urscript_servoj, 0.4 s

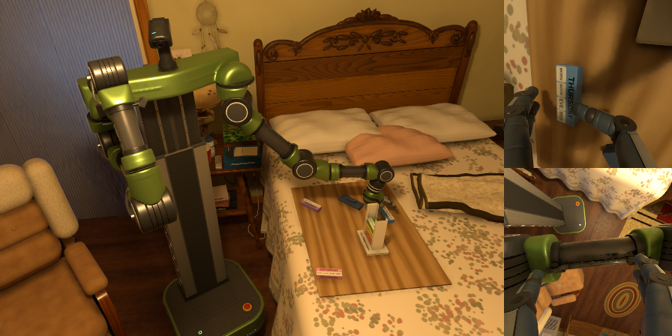R joints 0 79 129 0 112 0, 259 -219 1409, 0 0 -100, 100 0 0, 126, tips 0 -75 146, 12 74 147, -12 74 147. L joints 60 36 51 3 -107 8, 382 744 775, 13 31 -94, -36 -87 -34, 48, tips 0 -13 132, 12 -78 145, -12 -78 145. Torso joints 605. Base. Camera 1205 -311 1881, -74 38 -55, 49 87 -7
servoj([0.0023, 1.3836, 2.2554, 0.0011, 1.9466, -0.0015]) # right
rq_move(0) # right
set_thumb([0.000, -0.075, 0.146]) # right
set_index([0.012, 0.074, 0.147]) # right
set_middle([-0.012, 0.074, 0.147]) # right
servoj([1.0466, 0.6351, 0.8814, 0.0447, -1.8636, 0.1348]) # left
rq_move(159) # left
set_thumb([0.000, -0.013, 0.132]) # left
set_index([0.012, -0.078, 0.145]) # left
set_middle([-0.012, -0.078, 0.145]) # left
set_torso([0.605])
set_base([0.000, 0.000, 0.0000])

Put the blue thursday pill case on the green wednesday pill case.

servoj([1.0475, 0.6505, 0.7832, 0.0422, -1.7745, 0.1206]) # left
rq_move(158) # left
set_base([0.000, 0.000, 0.0003])
